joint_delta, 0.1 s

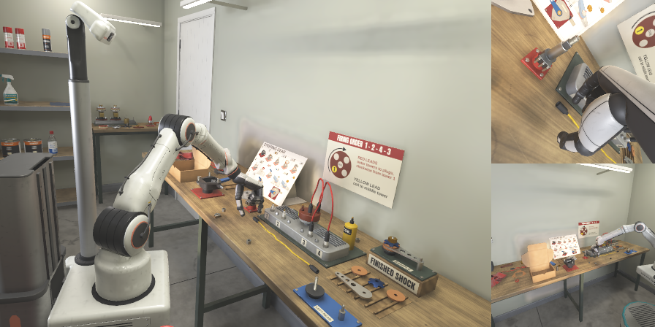R joints -54 41 80 145 -59 -101, 577 486 58, 9 -33 -94, 97 26 0, 45, tips 21 21 176, 21 112 176, 9 62 105, -14 57 94, -30 56 84. Torso joints 519. Base. Camera 159 -832 681, 26 93 -27, 97 -25 8

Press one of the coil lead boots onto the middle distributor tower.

R502532485487508519501t500500499i500499500m500500500r500500500l500500500
